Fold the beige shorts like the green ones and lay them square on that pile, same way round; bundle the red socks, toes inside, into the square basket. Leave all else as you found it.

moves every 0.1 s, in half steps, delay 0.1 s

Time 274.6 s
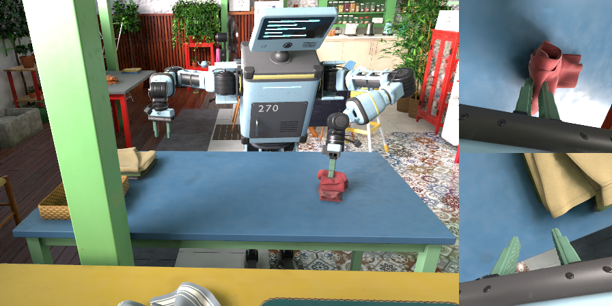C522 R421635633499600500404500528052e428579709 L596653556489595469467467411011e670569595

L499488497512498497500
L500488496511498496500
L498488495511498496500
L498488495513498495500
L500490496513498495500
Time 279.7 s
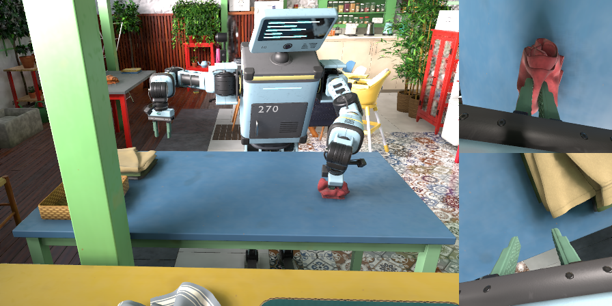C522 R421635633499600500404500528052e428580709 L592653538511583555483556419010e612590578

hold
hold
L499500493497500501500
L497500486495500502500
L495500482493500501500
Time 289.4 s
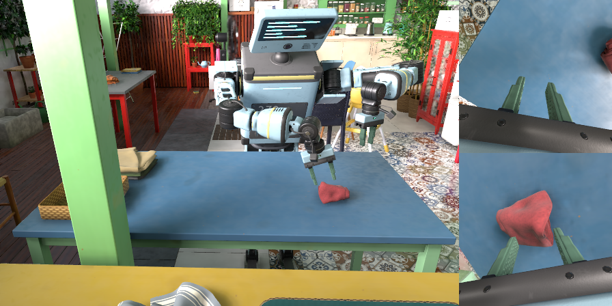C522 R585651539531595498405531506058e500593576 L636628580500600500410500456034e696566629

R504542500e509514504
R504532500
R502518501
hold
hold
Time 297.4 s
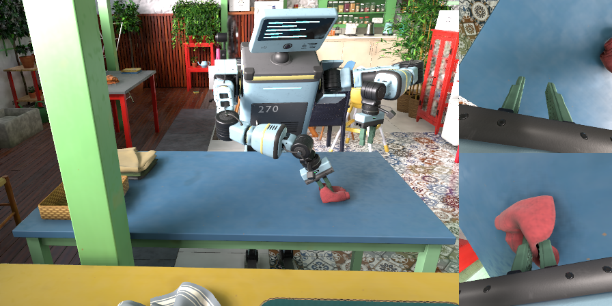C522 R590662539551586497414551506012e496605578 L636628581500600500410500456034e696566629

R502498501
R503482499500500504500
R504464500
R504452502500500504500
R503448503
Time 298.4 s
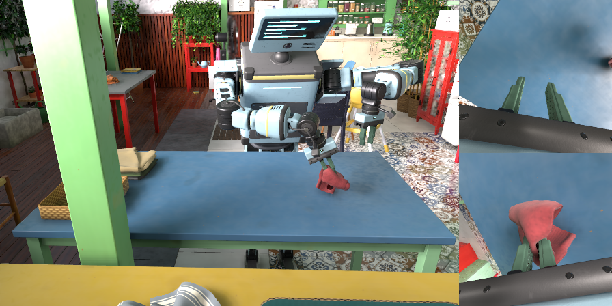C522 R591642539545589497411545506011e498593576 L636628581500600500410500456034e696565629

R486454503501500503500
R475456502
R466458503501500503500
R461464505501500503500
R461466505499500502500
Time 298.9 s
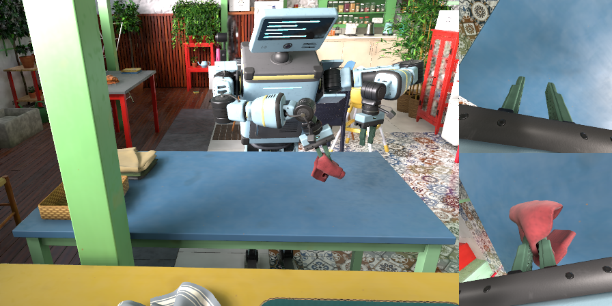C522 R585630540543590497410543506011e494587575 L636628581500600500410500456034e696565629

R469476502499500502500e472480499
R480486502
R491494500
hold
R500500500
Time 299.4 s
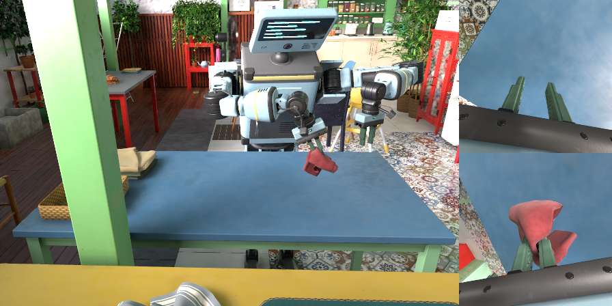C522 R579625540542591497409542506011e487583575 L636628581500600500410500456034e696566629

hold
hold
hold
hold
hold
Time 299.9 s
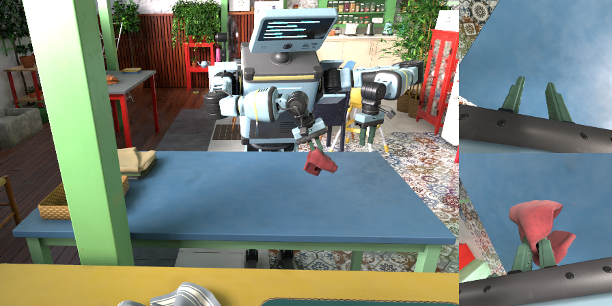C522 R579625540542591497409542506011e487583575 L636628581500600500410500456034e696566629

hold
hold
hold
hold
hold
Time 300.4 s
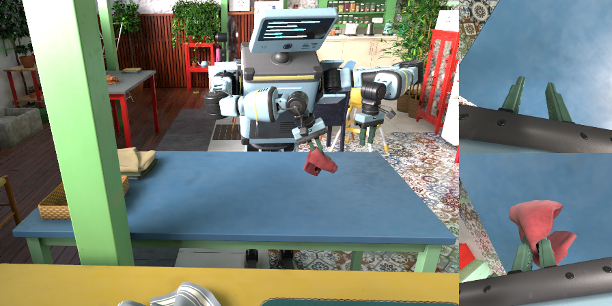C522 R579625540542591497409542506011e487583575 L636628581500600500410500456034e696566629

hold
hold
hold
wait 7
B500499500
B500497500
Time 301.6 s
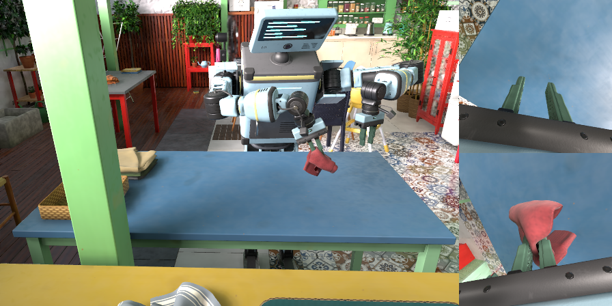C522 R579625540542591497409542506011e487583575 L636628581500600500410500456034e696566629

B499494500
B498491499
B498488499
B498485499
B498482499
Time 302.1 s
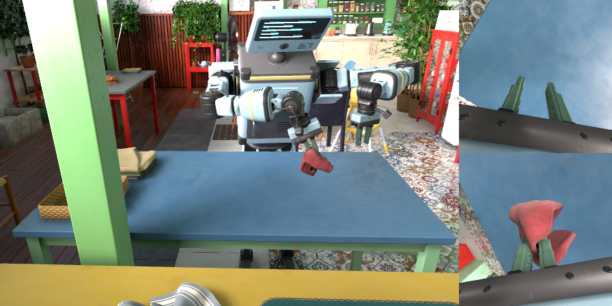C522 R574625541542591497409542506011e483583575 L632628581500600500410500456034e692566629

B498480498
B497477498
B496475498
B496472498
B496470498
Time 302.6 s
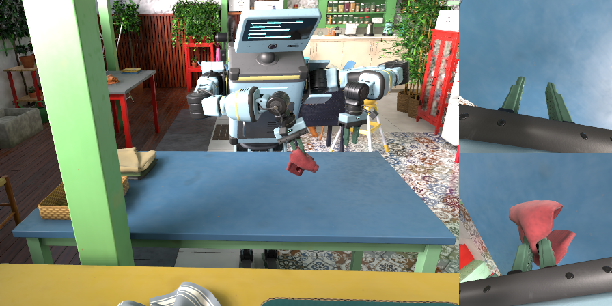C522 R559625543542591497409542507011e467583578 L617628582500600500410500457034e677566630

B496468498
B496467498
B495466497
B495464497
B495463497
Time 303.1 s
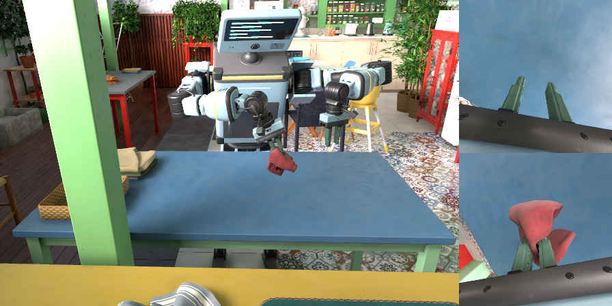C522 R539625545541591496409542508011e448583580 L598628583500600500409500457034e658566631

B495462498
B495461497
B495461497
B495461497
B495461497
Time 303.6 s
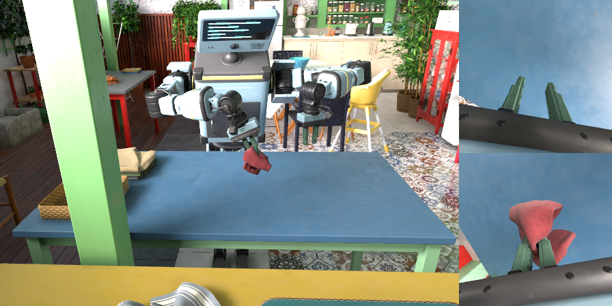C522 R519625547542591496410542508011e430583583 L577628585500600500409500458034e640566632

B495461497
B494462497
B494463498
B495463498
B496464497
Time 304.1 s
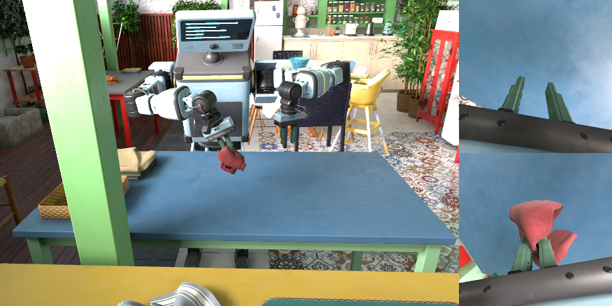C522 R496625550542591495410542509011e408583587 L555628588500600500409500459034e619566634

B496466497
B496468498
B496469498
B496471498
B496473498
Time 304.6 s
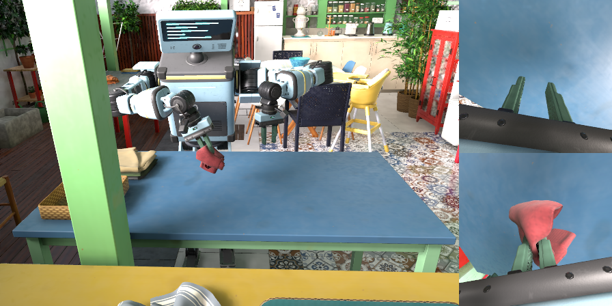C522 R477625552541591495410542510011e389583590 L536628589500600500408500460034e600566635

B496476498
B497478498
B498481499
B498483499
B498486499
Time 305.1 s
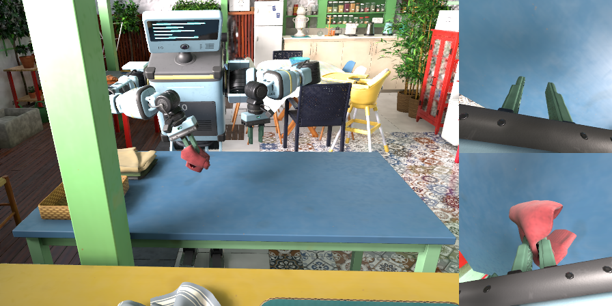C522 R464625554542591495410542511011e375583593 L523628591500600500408500461034e586566636

B498489499
B499492499
B499495499
hold
hold
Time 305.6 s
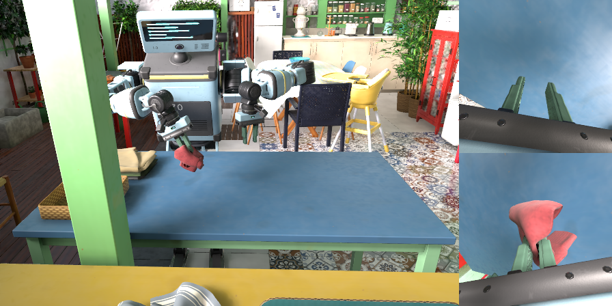C522 R458625555541591495410542511011e369583594 L518628591500600500408500461034e581566637

hold
hold
hold
hold
hold
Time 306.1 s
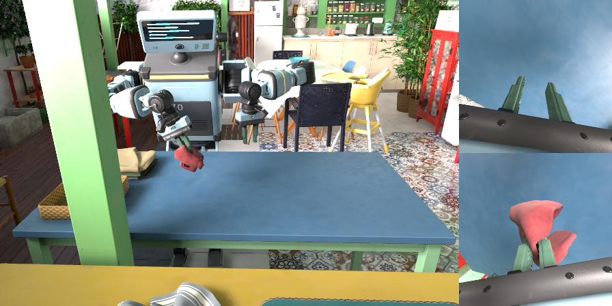C522 R459625555541591495410542511011e369583594 L519628591500600500408500461034e581566637

hold
hold
hold
R494498498
R488496497
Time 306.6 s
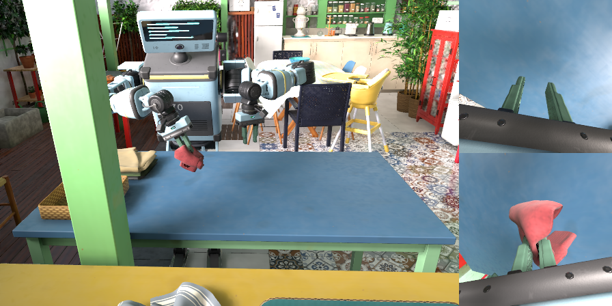C522 R459625555541591495410542511011e369583594 L519628592500600500408500461034e581566637

R477494492
R466492487500498500500
R454488485
R444486482500498500500
R441486481
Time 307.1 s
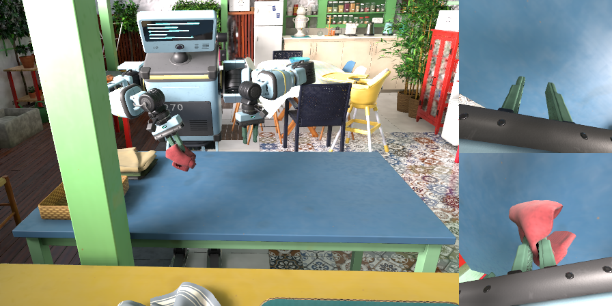C522 R450623552541591495410542510011e364583595 L519628591500600500408500461034e581566637

R437488479501498503500
R437488479501496503500
R439486480e467490510
R439488480500498500500e464488513
R437492479500498500500
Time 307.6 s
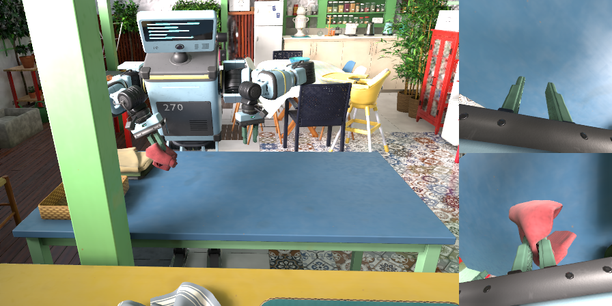C522 R431619546541591496409541508011e352581598 L519628592500600500408500461034e581566637

R437494479
R436494481500498500500
R436496481
R436498481499498502500
R437500479
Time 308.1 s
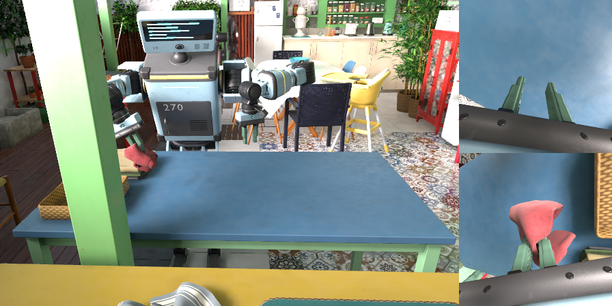C522 R415618541541591497409541506011e346581601 L519628592500600500408500461034e581566637

R439500480
R438502482
R436500481e480494511
R436500481e483492510
R436500481
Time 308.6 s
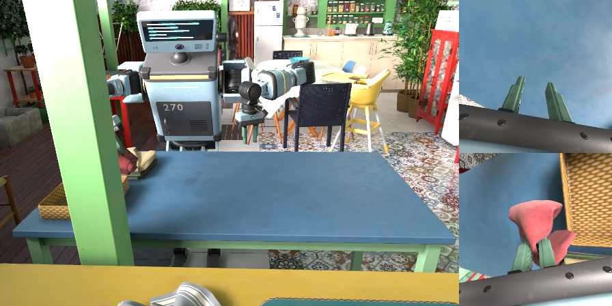C522 R398618536540591497409541506011e341581604 L519628592500600500408500461034e581566637

R437500484
R435500483
R438500482
R442500483
R450500485
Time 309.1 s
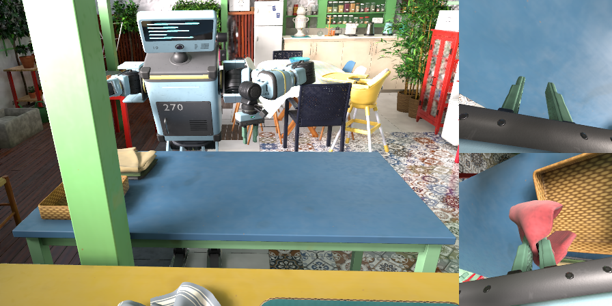C522 R381618531541591497409541506011e338581606 L519628592500600500408500461034e581566637

R459500489
R475500493
R485498495
R493498497
R498500499
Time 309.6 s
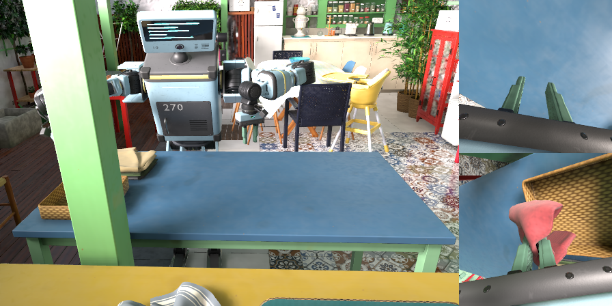C522 R372618529540591497409541506011e338580605 L519628592500600500408500461034e581566637

hold
hold
hold
hold
hold
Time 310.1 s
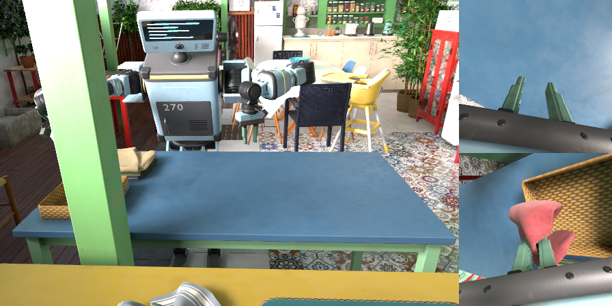C522 R372618529540591497409540506011e338580605 L519628592500600500408500461034e581566637

hold
hold
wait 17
R498502499
R499506497
R500512496
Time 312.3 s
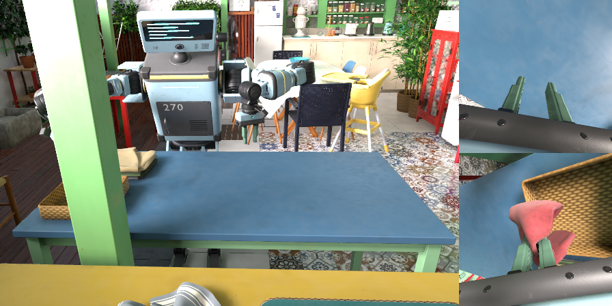C522 R372618529540591497409540506011e338580605 L519628592500600500408500461034e581566637

R498518495501500498500
R496524494
R497528492
R497532492
R497532492e505508498
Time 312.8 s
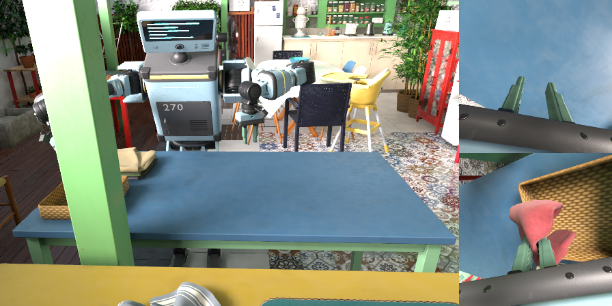C522 R372623528541591498409541506011e339583604 L519628592500600500408500461034e581566637

R497532492499500497500e505508498
R496534494
R497536497
R498536499
R499534497501500498500
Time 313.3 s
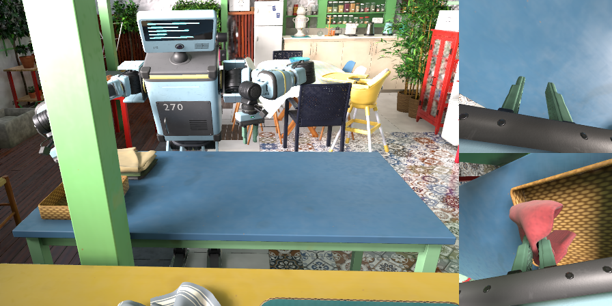C522 R371633526542591497410542506011e341586604 L519628592500600500408500461034e581565637

R499534497
R499534497499500497500
R498534499
R497532501
R496530505
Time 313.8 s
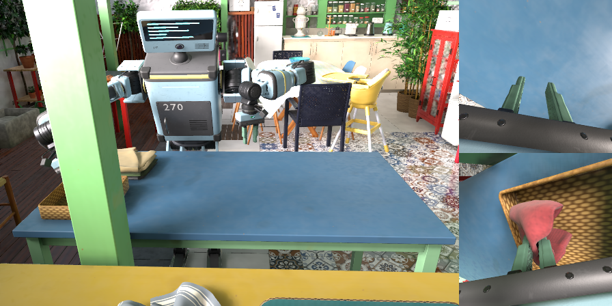C522 R370643526544590497410544506011e343592604 L519628592500600500408500461034e581565637

R491530511
R486526518
R485524524
R485522524
R485522524
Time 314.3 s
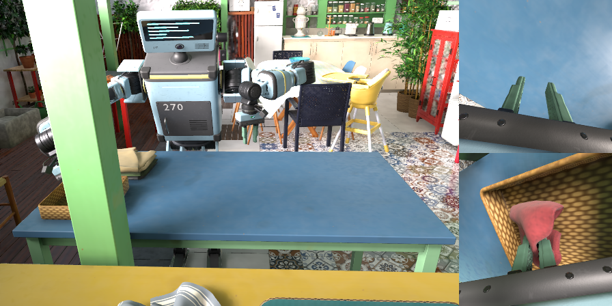C522 R368650529543590497410543506011e338595607 L519628591500600500408500461034e581565637

R487520525501500503500e471504522
R487518529e468500523
R485516529501500503500
R486518527501500503500
R490520524501500503500
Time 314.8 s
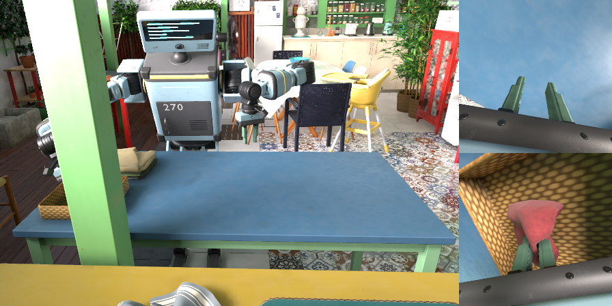C522 R364655537542591498409542506011e330597613 L519628592500600500408500461034e581565637

R492516518501500503500
R494514515
R496510509499500502500
R498506506
R498504504
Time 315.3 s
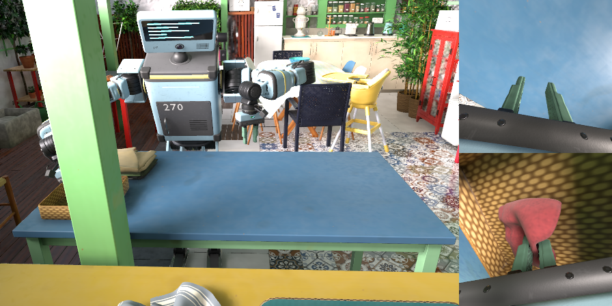C522 R362659541540592497408540506011e326599617 L519628592500600500408500461034e581565637

hold
hold
R496492500501500503535
R488482502
R485476500499498502500
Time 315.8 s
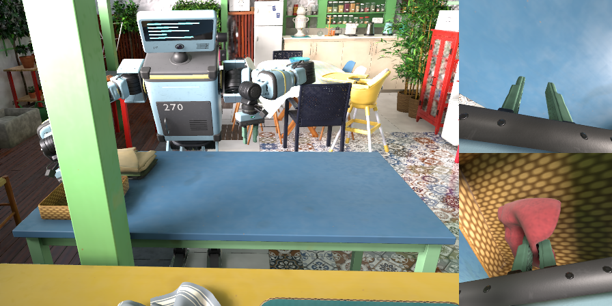C522 R361659542539592498408539507013e325598618 L519628592500600500408500461034e581565637

R485474500
R485472500
R487472501501500503500
R489472500
R492476499
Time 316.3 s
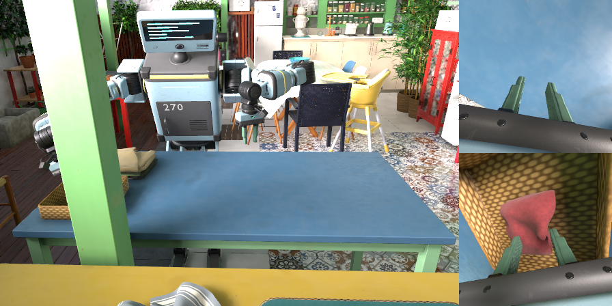C522 R357651542537593498407538506046e323594618 L519628592500600500408500461034e581565637

R494486499
R498494499499500502500
hold
R500500500
hold
